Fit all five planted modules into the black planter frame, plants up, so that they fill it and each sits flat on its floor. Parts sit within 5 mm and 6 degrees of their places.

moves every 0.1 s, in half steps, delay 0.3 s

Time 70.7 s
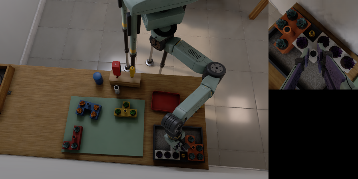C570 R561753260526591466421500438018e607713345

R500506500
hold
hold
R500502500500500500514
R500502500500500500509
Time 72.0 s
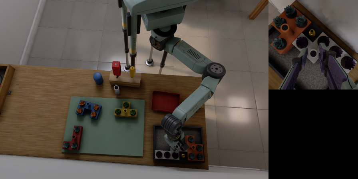C570 R561756260526590466421500438028e607715345

R492474510
R482448522
R464426534500508500500
R445422545500518500504e492444512
R421442553500532500500e492448512
R403470557502546500500
R395492557502554500500
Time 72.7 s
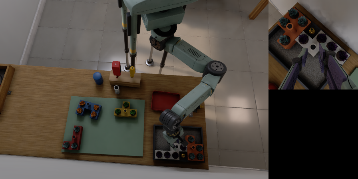C570 R557747264525590466420500440028e606710346

R391500555502556500500
R387500557502558500500
R391500555502558502500
R391500555502558502500
R393502555500556502500
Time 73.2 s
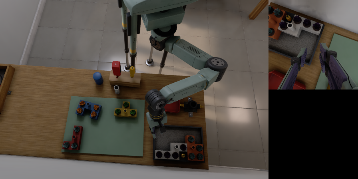C570 R528738281508590458402501483032e602703345

R391500557500556500500
R389500559502558500500e452516465
R389500557502558500500e446520463
R391502557502558502504
R393500555500556502500
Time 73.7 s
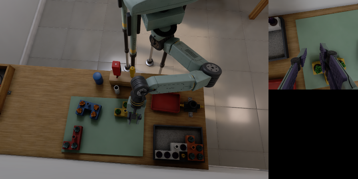C570 R499738296486591460406501535032e592705337

R391500557500556502500
R393500557500556500500
R393502557500556500500
R393510553500554500500
R405522545502546502500
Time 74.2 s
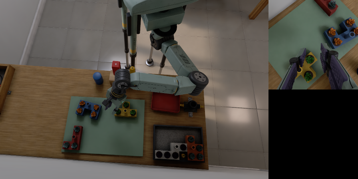C570 R470738311468591473437500577036e574708328

R428534527502530502503
R458540508500514502500
R484528498498502502497
hold
R500502498500500500500
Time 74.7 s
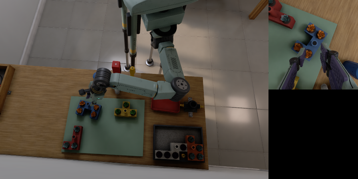C570 R446743322461591488471500596036e557712324

hold
R500500500
hold
hold
hold
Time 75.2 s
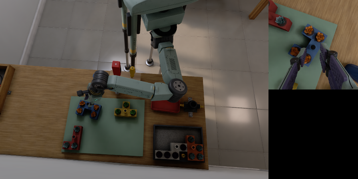C570 R444746321460591488472500596033e556714323

R492522496e494518496
R482542494
R480546494
R486534494
R492518498
hold
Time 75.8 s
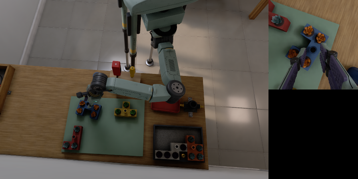C570 R442752320460591488472500596033e554717323

hold
R502500500500498500467
hold
hold
hold
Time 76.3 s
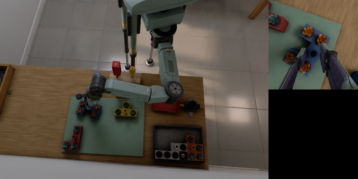C570 R440755320460591488472500596033e553719322

hold
hold
hold
hold
hold
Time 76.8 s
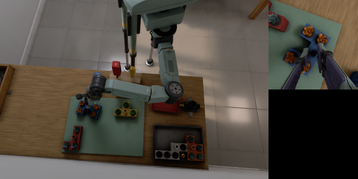C570 R440755320460591488471500596019e553719322

hold
R500472500
R500442500
R500416500
R504402498500498502500
R524402488500488502500
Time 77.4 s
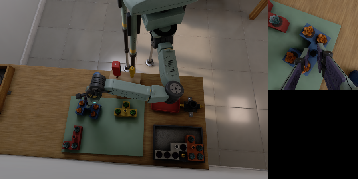C570 R440752320461591488471500596019e553718322

R550414475500476500500
R578446461500460500500e556468513
R597482451500450500500
R607498447500444500500
R609498445500444498500
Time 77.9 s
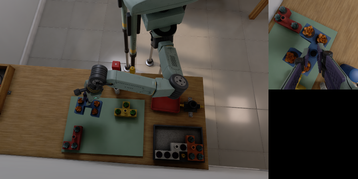C570 R448728316462591483459500591019e555705325

R609498447500444498500
R609502447500444498500
R607502449500444500500e562492527
R607500447500444500500e556494527
R609500449500444498500e550488529
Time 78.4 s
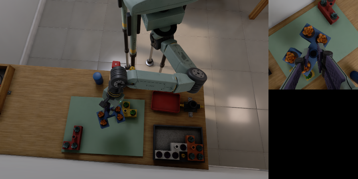C570 R477727302475591467420500559019e575700331

R609498449500444498500e546488529
R609498447500444498500
R607500449500444498500
R609500447500442500500
R605502451500446500500
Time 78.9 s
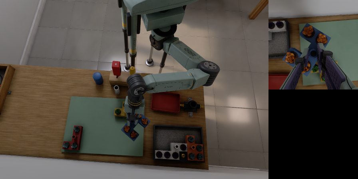C570 R509728287497591459400500506019e593698340

R599514455500450498500
R588532459500454498500
R556552473500470500500
R528568488500486500500
R508566498498496498500e512534494
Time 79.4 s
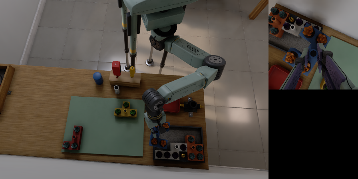C570 R534730276516591463408500462019e599696345

R500554500
R496530500
R498510502
hold
hold
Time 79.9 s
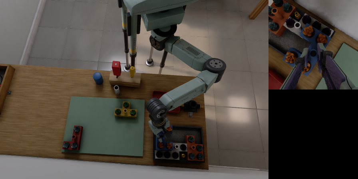C570 R540746273520591464412500452019e602703345

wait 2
R500500500
R500504500
R500508500
R500510500
R500510500
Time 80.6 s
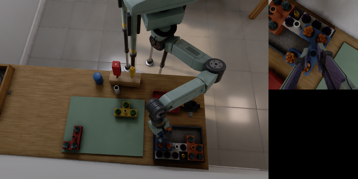C570 R540746273520591464412500452019e602704345

R500510500
R500510502
R500510502
R500510500
R500510500
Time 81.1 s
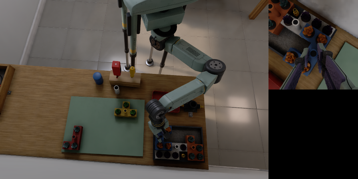C570 R540749273520591464412500452019e603705344

R498510500
R500510500
R500510500
R500510502
R500510502
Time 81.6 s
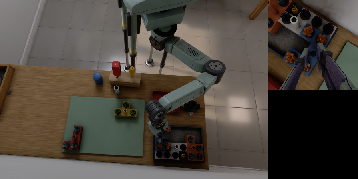C570 R540752273520591464412500452019e603706344

R500510500
R500508500
hold
hold
R500502500500500500515
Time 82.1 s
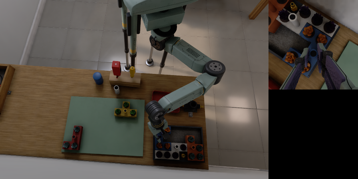C570 R540755273520591464412500452019e604708344

R500502500500500500509
hold
hold
hold
hold
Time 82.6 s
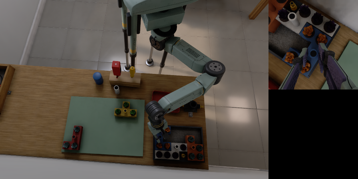C570 R540756273520591464412500452028e604708344

R494476508
R488448520500502500500
R474426538500506500500
R461422554502512500505
R439444567502524500500
R421472577500534500503
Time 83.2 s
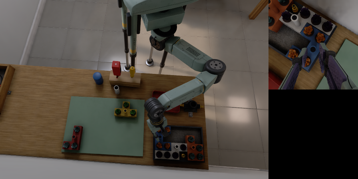C570 R538748276519591463412500453028e603705345

R411490583500542500500e484498488
R409496583502546500500e478504482
R409500583502546500500e472504478
R409502581502544502503
R411510575502544502500
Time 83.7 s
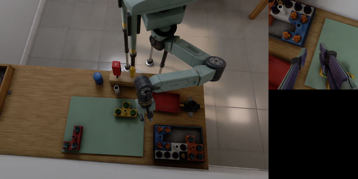C570 R519738296509591459402500480031e600699345

R417522565502542500500
R446536531502526500500
R474542502
R492530492502502502500
hold
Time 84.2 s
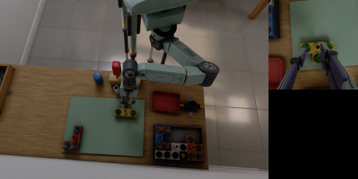C570 R496741315493591460402501519034e591699338

R500500500
hold
R498504498
R496522490
R496540484
R496544482500502500500
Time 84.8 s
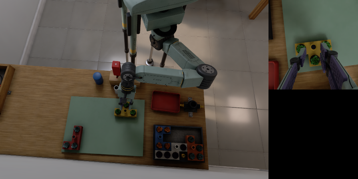C570 R494746314492592461402500521034e589702336

R496536486
R498520492
hold
hold
R500500500500500500466
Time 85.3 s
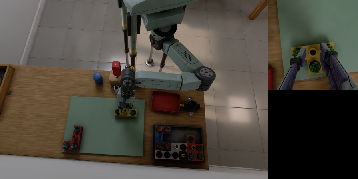C570 R493754310491592461402500522034e589706335

R500500500
hold
hold
hold
hold
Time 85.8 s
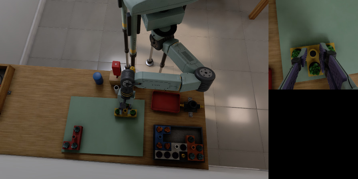C570 R493755310491592461402500522026e589706335

hold
hold
R500474500
R500446500e498484504
R500420500
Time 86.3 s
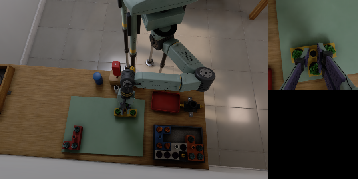C570 R493755310491592461402500522019e589706335

R502408498
R518402490
R540414478
R566446461
R587478449e562524527
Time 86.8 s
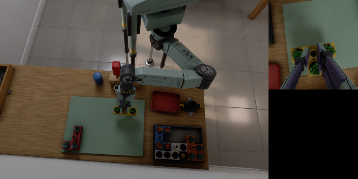C570 R493740310491592461402500522019e588700336

R603494441e570538531
R603498443
R603500441
R599500443
R603500441
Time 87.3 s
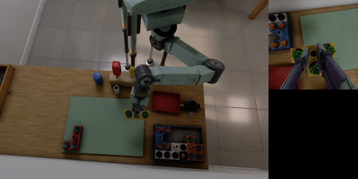C570 R512727299491592461402500522019e600701344

R605500441
R603500443498498500500
R599502445
R587518449
R574538457
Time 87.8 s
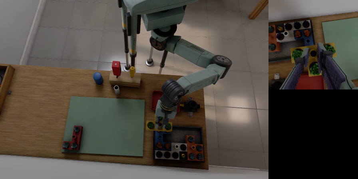C570 R540727283491592461402500522019e614709353

R546558473e514544506
R518566490
R502564498
R500550500
R498528502
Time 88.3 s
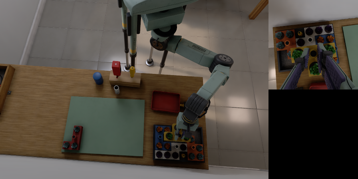C570 R562735272491591461402499521019e620717358

hold
hold
hold
hold
R500500500502500498500
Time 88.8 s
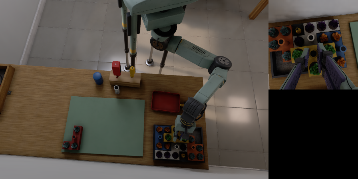C570 R562746271491591460402500521019e622724360

R502502500
R502506500
R500510500
R500510500
R500510500
R500510502
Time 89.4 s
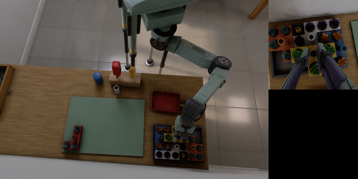C570 R562747271492592461402500521019e621724360

R500512502
R500510500
R500510500
R500510500
R500510500
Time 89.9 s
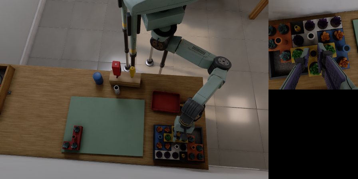C570 R562750271492592461402500521019e622726360

R500510500
R500510500
R500510500
R500512500
R500510502
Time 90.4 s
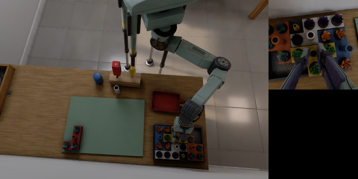C570 R562753271492592461402500521019e622727360

R500506502
R500502500
hold
hold
R500502500500500500514
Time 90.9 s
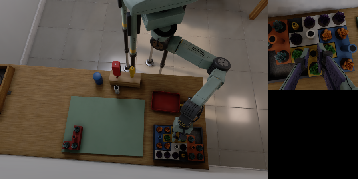C570 R562755272492592461402500521019e623729361

R500502500500500500509
hold
hold
hold
hold
R502476510
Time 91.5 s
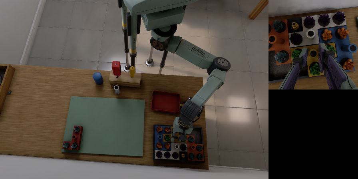C570 R562756271492592461402500521028e623729361

R500450522
R486426532500504500500
R466420534500506500504
R430442525500510500500
R396472513500516500500e459480450
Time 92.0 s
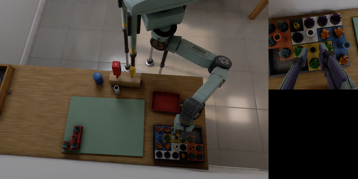C570 R562749275492592461402500521028e623726362

R378492505500518500500
R376500503500518500500
R378500503500518500500
R380500501500518502500
R378500501498518502503
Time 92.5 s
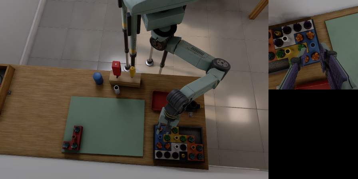C570 R539738279487592462406501533032e616718353

R380500501498516502500
R378500503498516502500e417494449
R380500503500518502497
R382502501500518502500
R380500501498518502500
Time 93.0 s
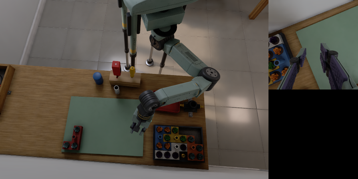C570 R506738279481591464412500548035e597713338

R378500503498518500500
R378500501498518500500
R382500501498516502500
R380500501498516502500
R382500501498518502505e398504491
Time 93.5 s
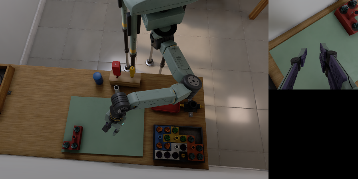C570 R470738280475591468422500563032e567710326

R378502503498518502500e392508497
R386512499498516502500
R398524493498514502497
R430534489498508502500
R464540488
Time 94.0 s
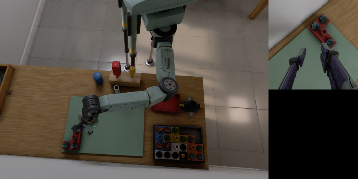C570 R441739280470591472432500573037e544710324

R486528490
hold
hold
hold
R494520490
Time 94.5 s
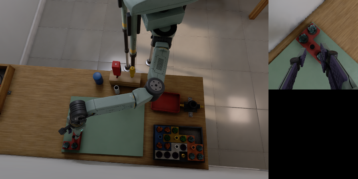C570 R427746278468591473436500577034e529714325

R488540482500502502500
R486546482
R488534488
R492518496
hold
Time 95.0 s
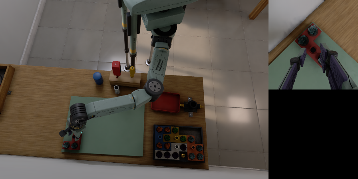C570 R425753275467590473436500577034e528717325

hold
R502500500500498500466
R500500500
hold
hold
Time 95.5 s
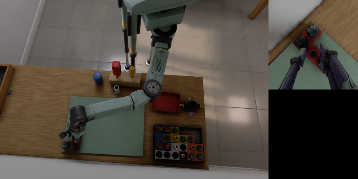C570 R425755275467590473436500577034e527718325

hold
hold
hold
hold
hold
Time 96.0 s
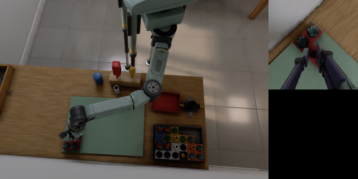C570 R424755275467590473436500577019e527718325

hold
R500472500
R500440500
R500410500
R506396502498500500500
R532400502498492500500
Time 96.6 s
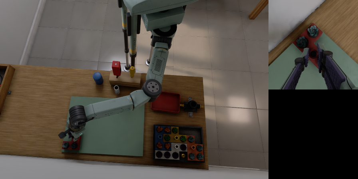C570 R425750274467591473436499577019e526715325

R564418501500482500500
R596452499500472500500
R620480501500466500500
R628498502502464500500e612502489
R630502502502464500500e610502497
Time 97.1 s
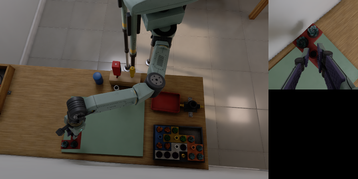C570 R434728275469590470429500571019e528705327

R628504502502464500500e604498505
R630502502502464498500
R632500502502464498500
R632500502502462500500
R632502502500462500500
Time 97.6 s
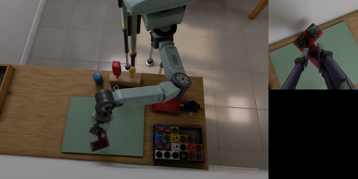C570 R471727276482590460409500541019e563702327

R632502502500462500500
R632500502502462500500e584504537
R632500502502462498500e578506539
R630502502502464498500
R628500504502464500500
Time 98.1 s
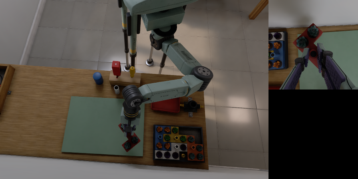C570 R503727277494590457401499511019e584701334

R634500504500462500500
R630500504500464500500
R630500502500462500500
R630500502502462500500e553482563
R630500504500464498500e547476565
